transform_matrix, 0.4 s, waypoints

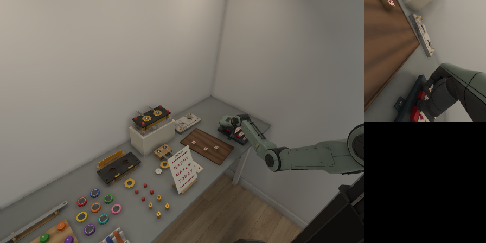R 264 -719 42, -33 -39 -86, 75 -66 1, 14, tips 20 33 148, 21 79 149, 8 52 83, -13 48 77. Base. Camera 572 367 931, 1 -79 -62, -100 -6 5
matrix: 0.569 0.754 -0.328 0.264 0.648 -0.656 -0.386 -0.719 -0.507 0.007 -0.862 0.042; gripper: 0.014; thumb: 0.020 0.033 0.148; index: 0.021 0.079 0.149; middle: 0.008 0.052 0.083; ring: -0.013 0.048 0.077
base: 0.000 0.000 0.000

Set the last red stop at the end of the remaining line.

matrix: 0.605 0.734 -0.310 0.251 0.645 -0.679 -0.350 -0.719 -0.467 0.012 -0.884 0.080; gripper: 0.020; thumb: 0.019 0.028 0.149; index: 0.020 0.083 0.150; middle: 0.008 0.050 0.087; ring: -0.013 0.048 0.079
